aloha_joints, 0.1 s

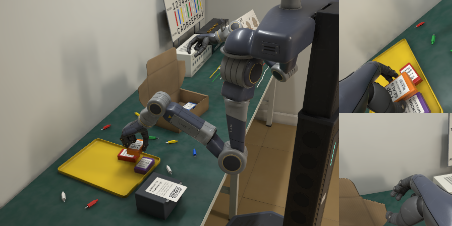R joints 58 41 -45 88 71 -62 15, 589 -256 238, 24 72 -65, 97 -16 18, 32, tips 15 23 125, 24 70 126, 6 70 125, -10 40 66, -22 39 59. L joints 81 11 -58 114 12 -82 -2, 427 349 92, 0 1 -100, -96 -27 0, 50, tips 16 -19 124, 23 -90 128, 6 -78 126, -10 -42 56, -22 -42 51. Torso joints 592. Base. Camera -379 1111 858, 56 -67 -50, -79 -62 -5
[1.410, 0.188, -1.012, 1.989, 0.208, -1.434, -0.043, 0.52, 0.016, -0.019, 0.124, 0.023, -0.090, 0.128, 0.006, -0.078, 0.126, -0.010, -0.042, 0.056, -0.022, -0.042, 0.051, 1.020, 0.719, -0.789, 1.529, 1.242, -1.087, 0.256, 0.33, 0.015, 0.023, 0.125, 0.024, 0.070, 0.126, 0.006, 0.070, 0.125, -0.010, 0.040, 0.066, -0.022, 0.039, 0.059, 0.592, 0.000, 0.000, 0.000]

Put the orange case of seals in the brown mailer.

[1.283, 0.167, -1.067, 2.042, 0.100, -1.472, 0.093, 0.37, 0.015, -0.033, 0.121, 0.023, -0.090, 0.128, 0.006, -0.062, 0.121, -0.010, -0.043, 0.056, -0.021, -0.041, 0.051, 1.020, 0.718, -0.789, 1.529, 1.242, -1.087, 0.255, 0.33, 0.015, 0.023, 0.125, 0.024, 0.070, 0.126, 0.006, 0.070, 0.126, -0.010, 0.040, 0.066, -0.021, 0.039, 0.059, 0.592, 0.000, 0.000, 0.000]
